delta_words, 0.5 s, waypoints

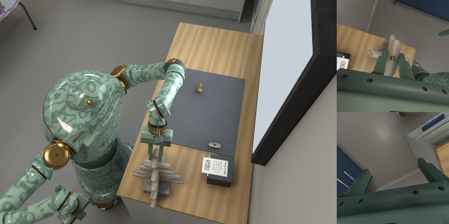R -360 1118 242, 0 100 0, 57 0 82, 110. L -60 947 414, -8 87 -49, -99 0 17, 27. Base. Camera 1239, -1 84 55, 100 1 0

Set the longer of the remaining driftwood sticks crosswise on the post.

L left 1 down 37 close 26 B500500500
